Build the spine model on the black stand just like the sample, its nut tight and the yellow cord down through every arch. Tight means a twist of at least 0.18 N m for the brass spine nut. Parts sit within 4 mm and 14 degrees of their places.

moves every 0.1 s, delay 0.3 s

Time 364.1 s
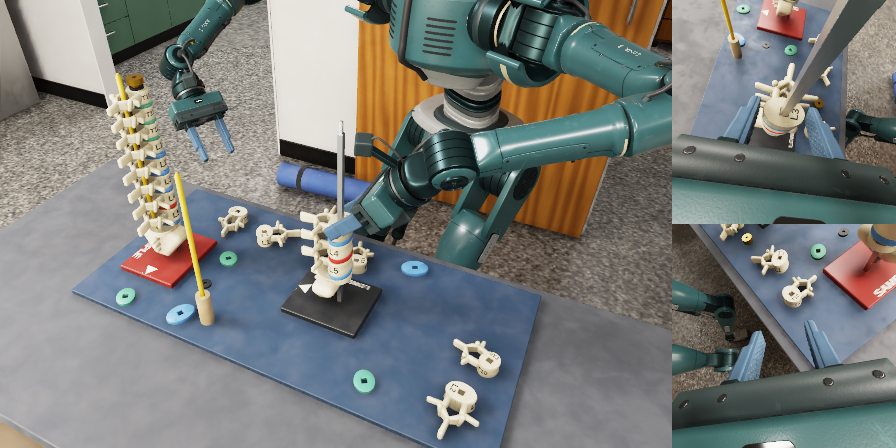C537 R440647501542569442419500442049e449583596 L502625417435569532544500590055e611571404

L518506497500514499500
L514517501501518500500
L512521504501519500500
L513523507500518500500
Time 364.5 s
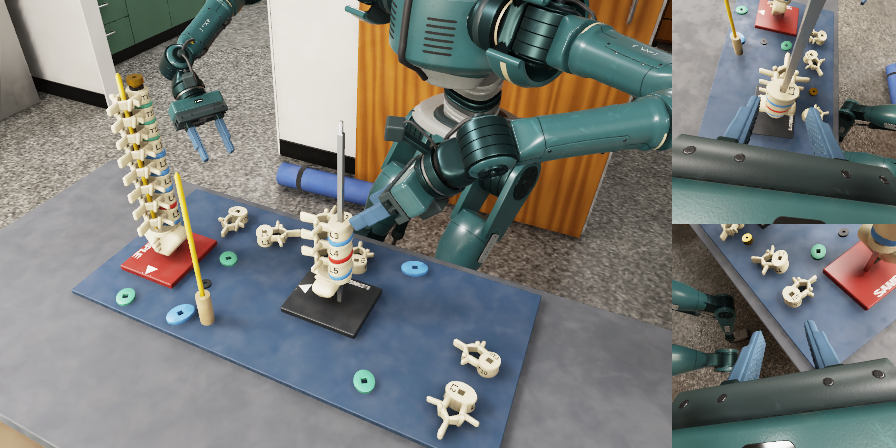C537 R440647501542569442419500442049e449583596 L514617412439570538553500585062e619572407

L514524509500518500500
L515526512500519500500e488500496
L515528514500519500500
L516529518500518500500
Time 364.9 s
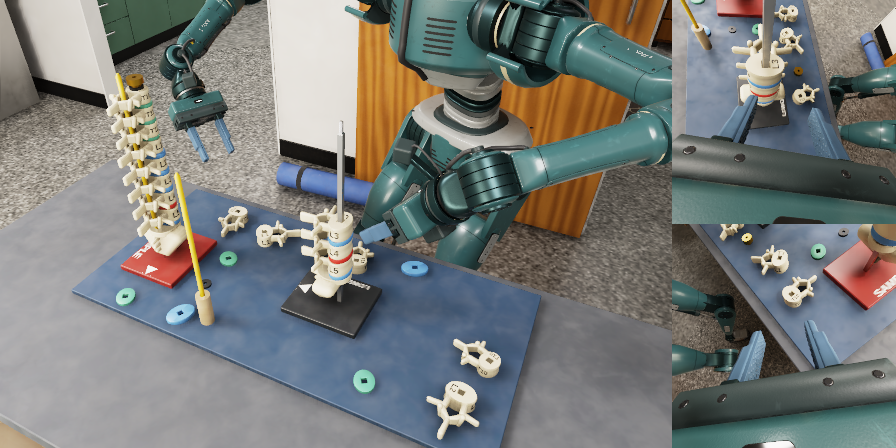C537 R440647501542569442419500442049e449583596 L519627414452569553574500567062e615574405

L516531521500518499500
L516530524500519500500
L516530526500519500500
L516529527500518500500
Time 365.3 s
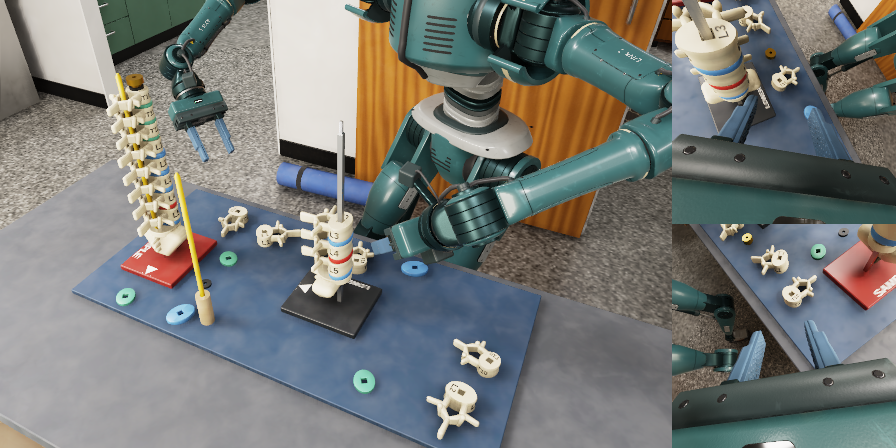C537 R440647501542569442419500442049e449583596 L526639421468569565590500544062e610575403

L517528528500518500500
L515523525500517500500e484505497
L513517520500514500500e486504498
L508510513500509500500e492503499
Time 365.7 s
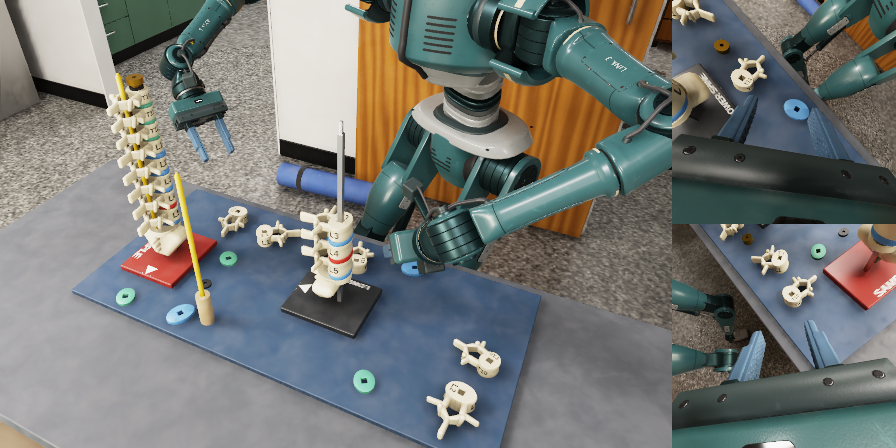C537 R440647501542569442419500442049e449583596 L533652433488569571599500517062e604579402

L504505506e494500499
Le499501500
hold
hold
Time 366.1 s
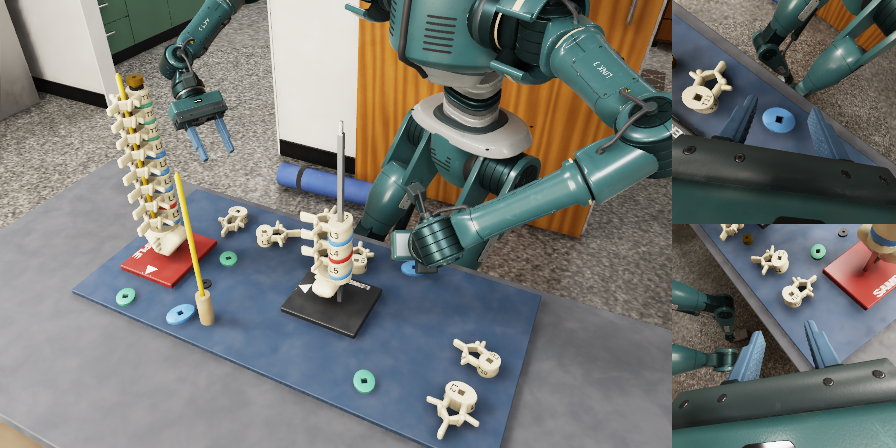C537 R440647501542569442419500442049e449583596 L538659440501569572600500499062e599580401

hold
L499505500500505500500
L499510500500508500500
L499517500500506500500
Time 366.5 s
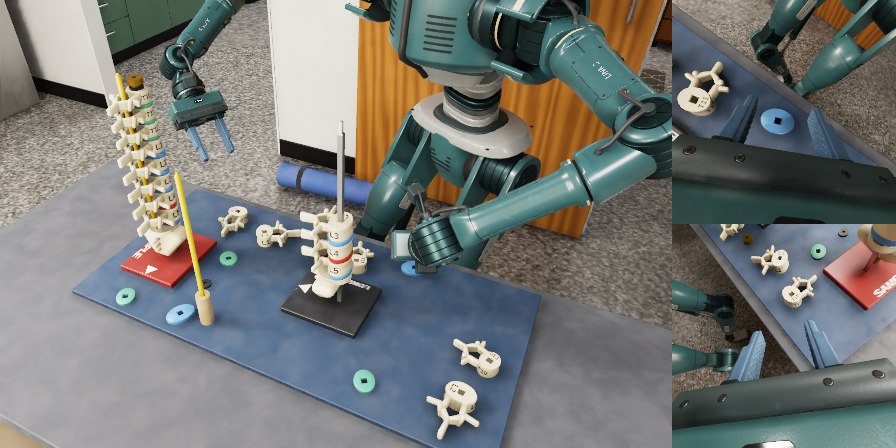C537 R440647501542569442419500442049e449583596 L538659440500569572600500499062e600580401

L500521500
L500518500
L500512500
hold
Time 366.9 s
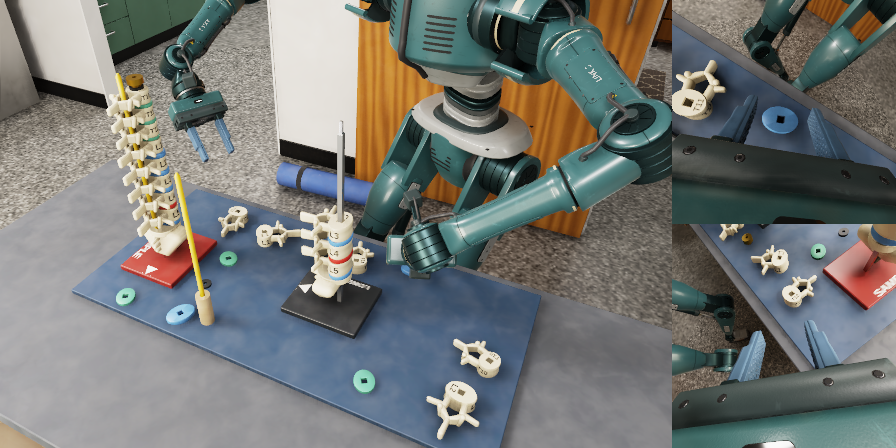C537 R440647501542569442419500442049e449583596 L537665440506569572600500491062e594584401

L500502500
hold
hold
L501502500499500500477
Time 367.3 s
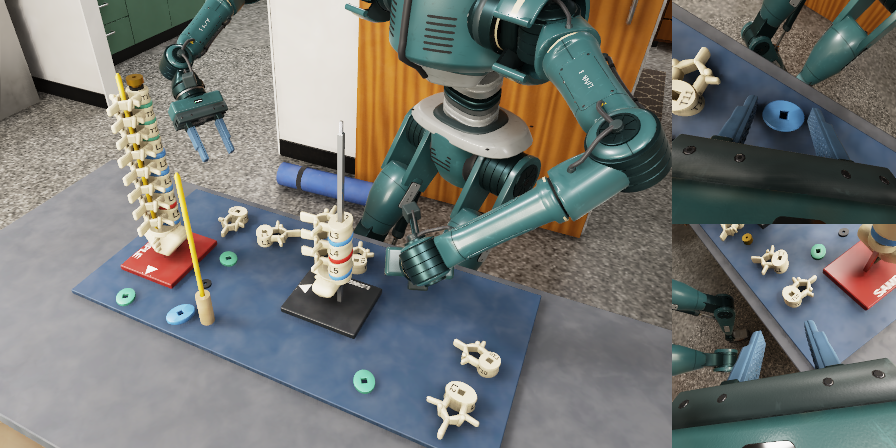C537 R440647501542569442419500442049e449583596 L537668440506569572600501491062e593585401

hold
hold
hold
hold
hold
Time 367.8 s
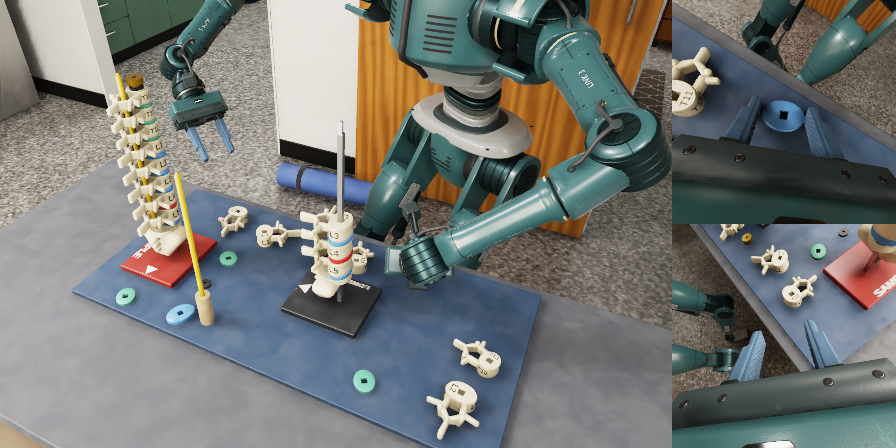C537 R440647501542569442419500442049e449583596 L537668440506569572600501491047e593585401

L500500499
L500487499500500499490
L499472498500499499500e510486499
L493461493500493500500e515480499
L487457487500486500500
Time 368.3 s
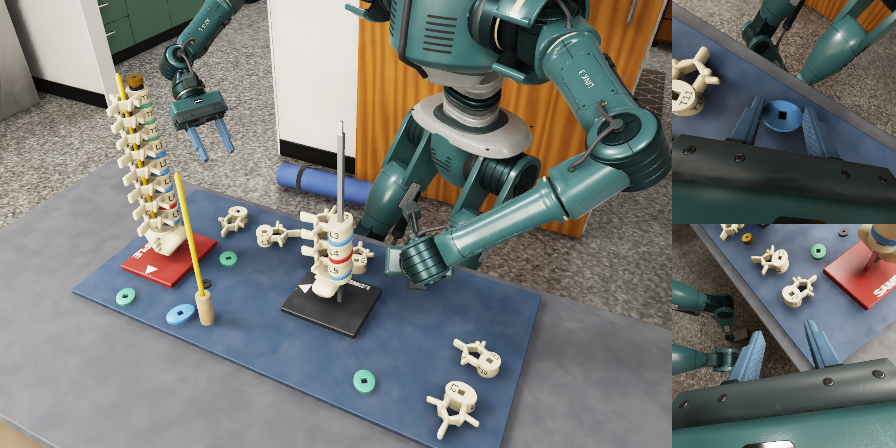C537 R440647501542569442419500442049e449583596 L537666440507569572600500491046e594584401

L485454483500483500500
L485453482500482500500
L485452482501481500500
L485451483501482500500
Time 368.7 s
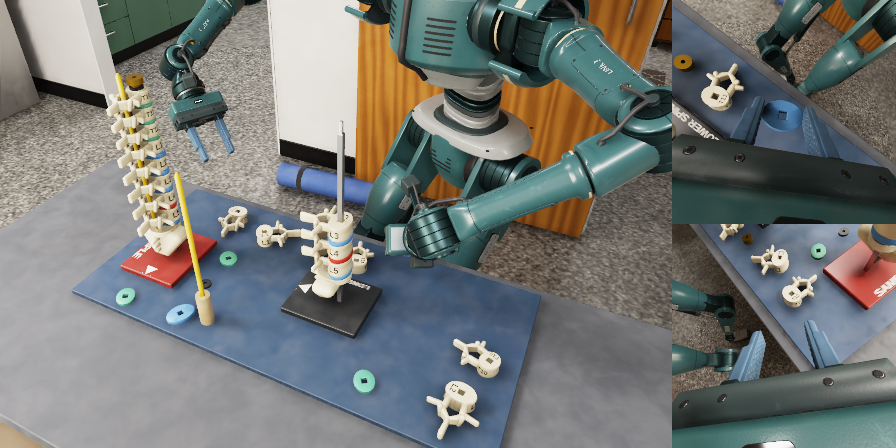C537 R440647501542569442419500442049e449583596 L533648435494570571600500508046e602577402

L485451483500482500500
L486451483500481500500
L486452484500481500500e513491505
L486452485500482500500e510491504
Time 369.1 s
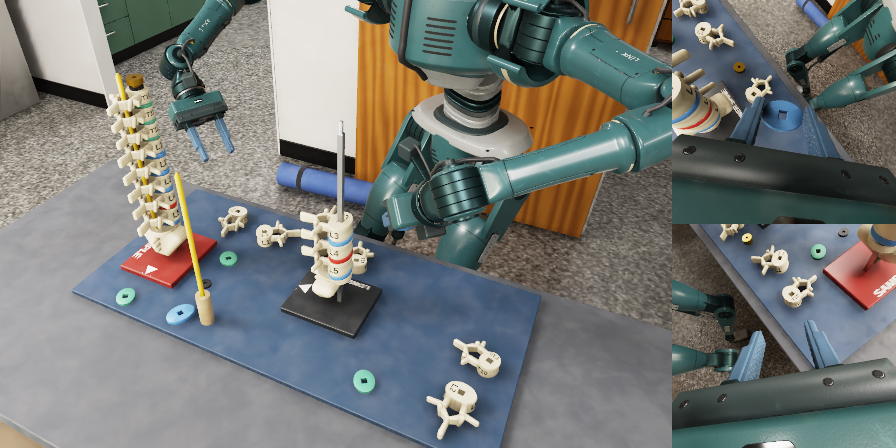C537 R440647501542569442419500442049e449583596 L526627428475570567593500535046e612573404

L486453485500482500500e509492504
L487455486500481500500
L487457487500481501500
L486458488500481501500
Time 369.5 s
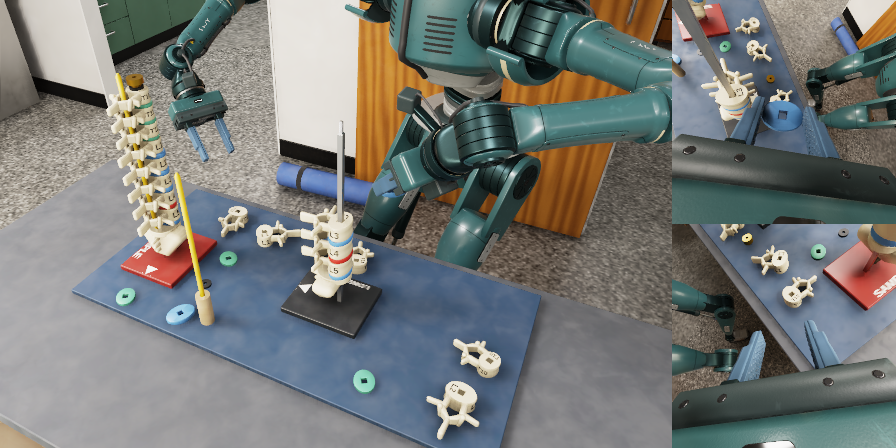C537 R440647501542569442419500442049e449583596 L521606421457570558580500560046e617569406

L486460488500481500500
L486462489500482500500
L488469491500485500500
L491476493500488500500
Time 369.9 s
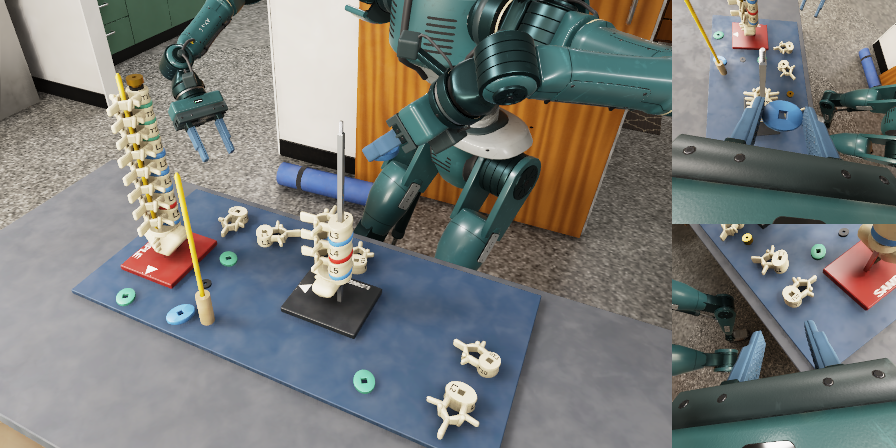C537 R440647501542569442419500442049e449583596 L515587415442569543560500580046e618566406

L495487496500493500500
L498496499
hold
hold
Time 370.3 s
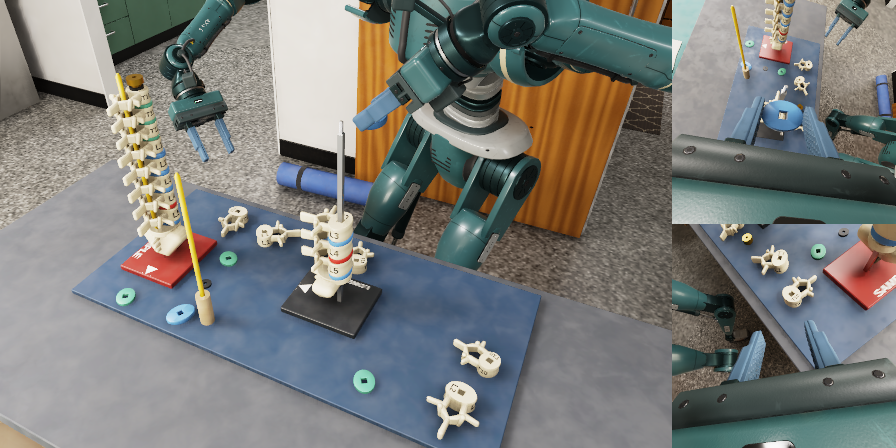C537 R440647501542569442419500442049e449583596 L511577413436570532544500590046e616563406

L489501506
L479502512500502500500e484489496
L477503514
L482503511500502501500
L491506506
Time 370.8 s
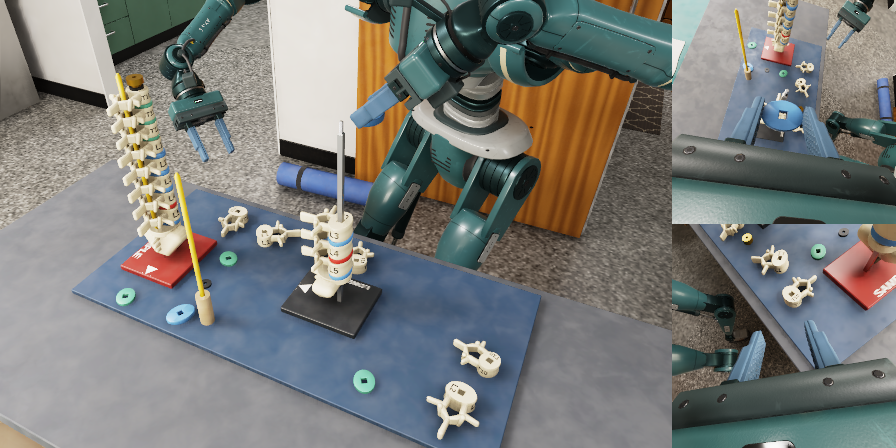C537 R440647501542569442419500442049e449583596 L509577413435569532544500590046e615563406

L497509501
L500513500
L500516500
L500522500
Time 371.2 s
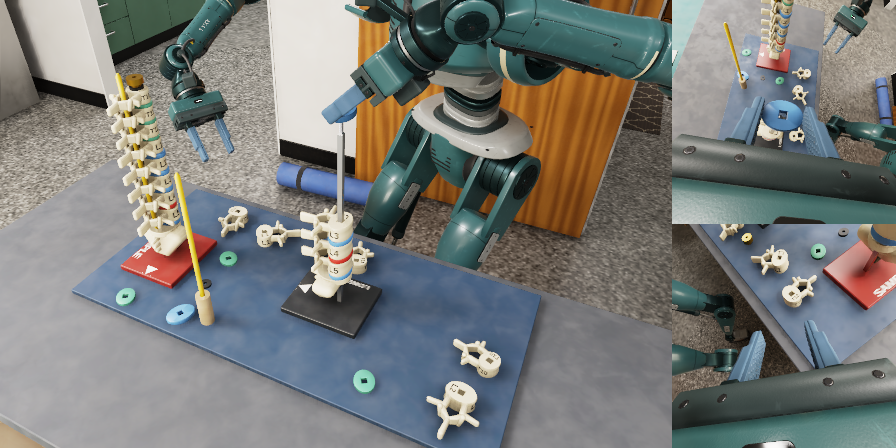C537 R440647501542569442419500442049e449583596 L502579418436569534547500588046e609560404

L501528500
L500536500
L500544500
L500548499e503507500
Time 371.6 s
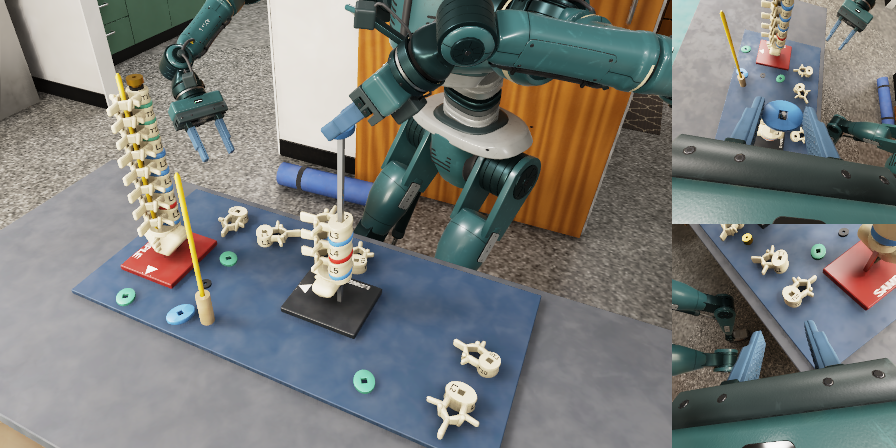C537 R440647501542569442419500442049e449583596 L501587418436569534547500588046e610563404

L500548500e498508499
L500543500e499509499
L501538500
L500527500
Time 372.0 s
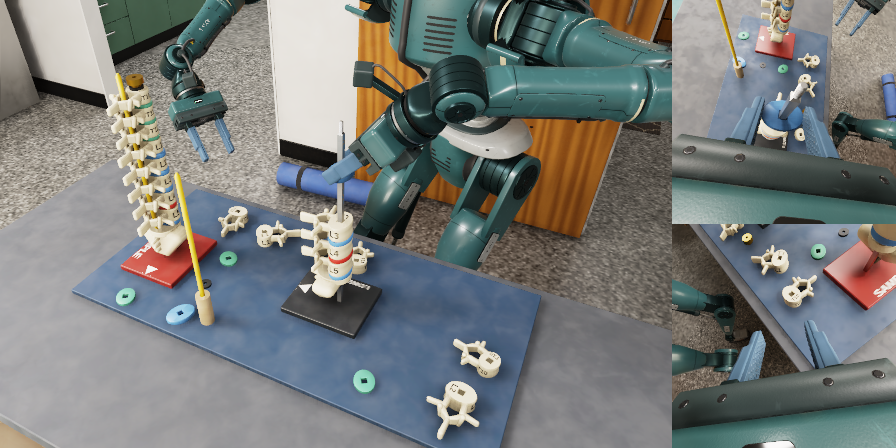C537 R440647501542569442419500442049e449583596 L501606418436569534547500588046e611567404

L500517500
L500508500
L500502500
hold
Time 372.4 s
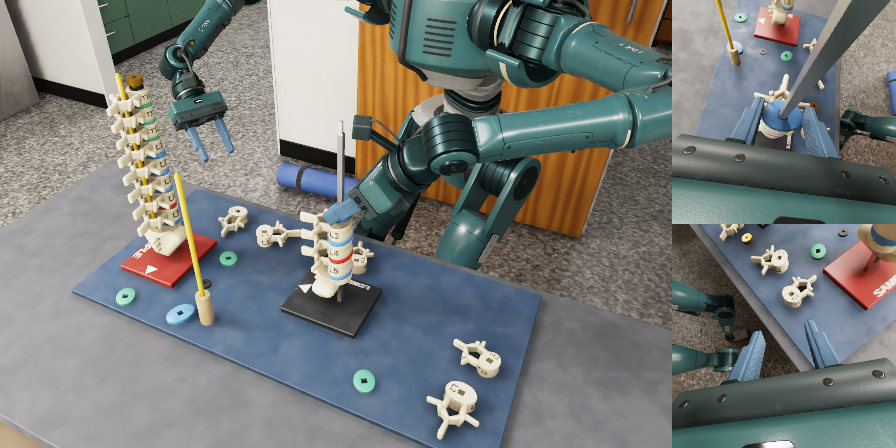C537 R440647501542569442419500442049e449583596 L501621418436569534547500588046e610570403

hold
L500501500500500499510
L500501500500500499509
hold
hold
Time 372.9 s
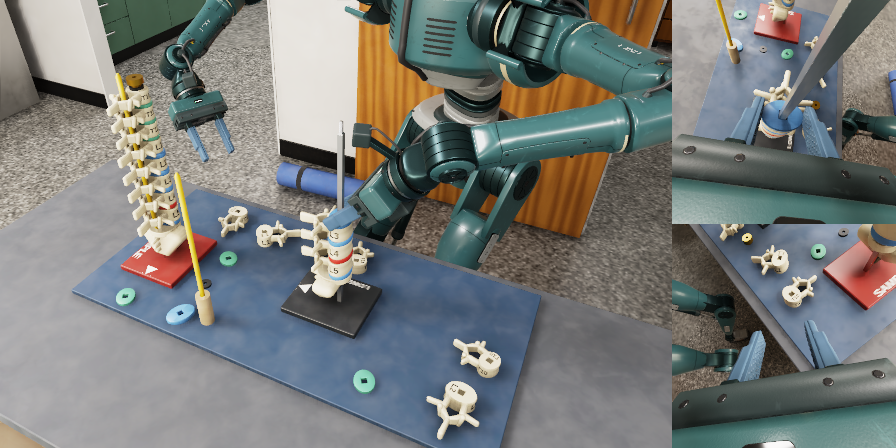C537 R440647501542569442419500442049e449583596 L501622418436569534547500588046e609570403

L505494497
L515483492
L521477486500498500500
L520478482500495500500
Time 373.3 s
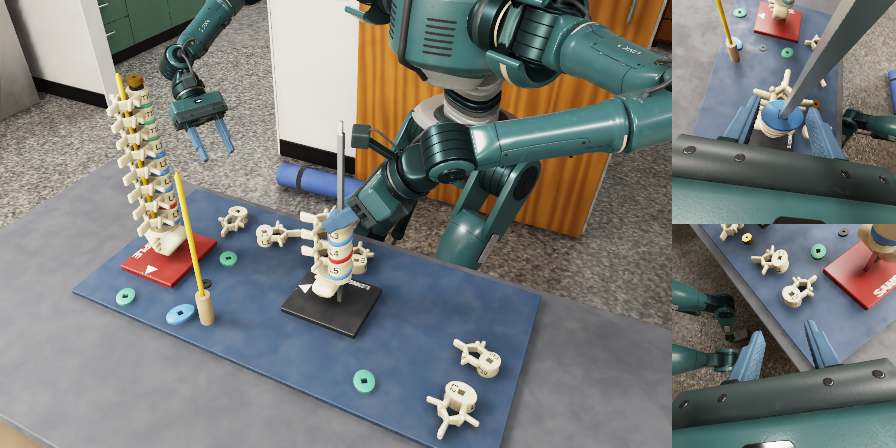C537 R440647501542569442419500442049e449583596 L501622418437570534547500588055e609570403

L512488480500491500500
L502501479499486500500
L496509478499482500500
L494511479500481500500
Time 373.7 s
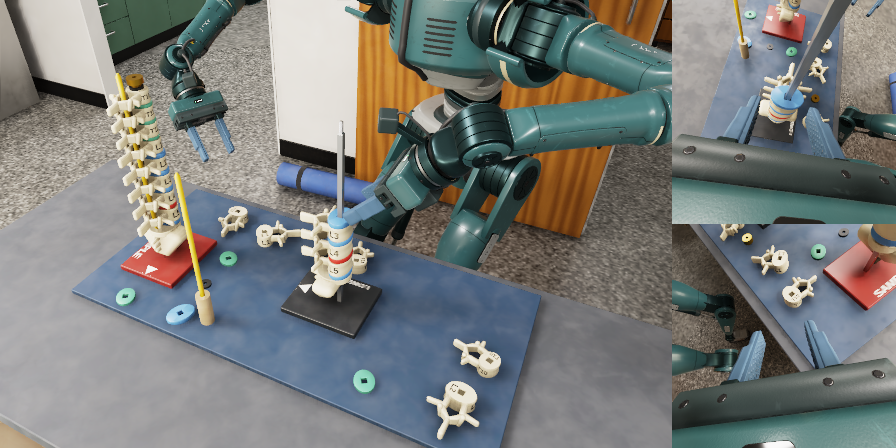C537 R440647501542569442419500442049e449583596 L510613410434569529540500592055e619571407

L496511479500481500487
L497512480500481500500
L498512480500481501500
L499510481500481501500
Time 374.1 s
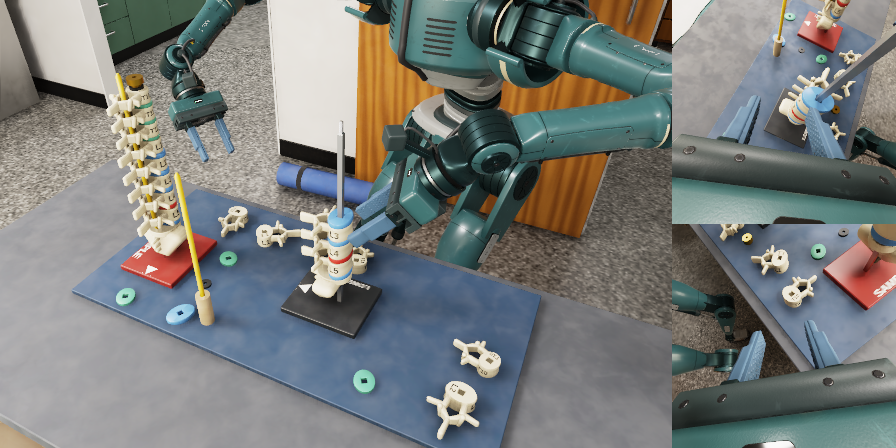C537 R440647501542569442419500442049e449583596 L508617401429570509513500599054e620572407

L500510481500481500500e498496499
L501511482500481500500
L502510482499481500500
L503511483500481500500
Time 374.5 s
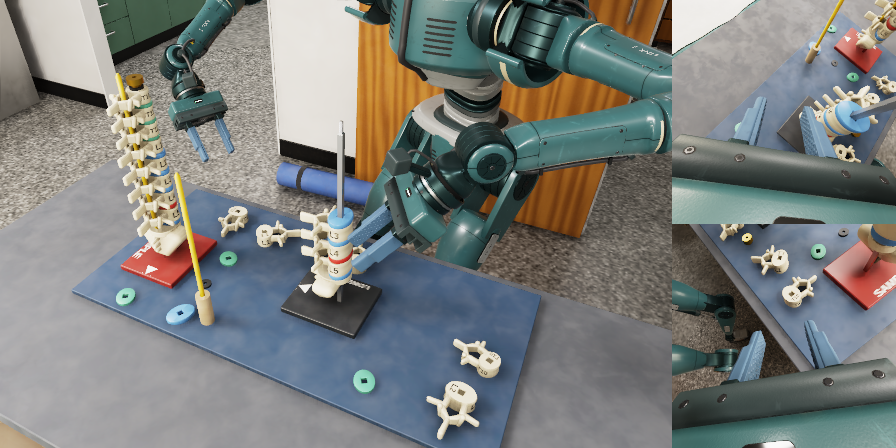C537 R440647501542569442419500442049e449583596 L507623392429569489485500599042e620572407

L504510483500481500500
L505510484500481500500
L506510485500481500500
L507510486500481500500
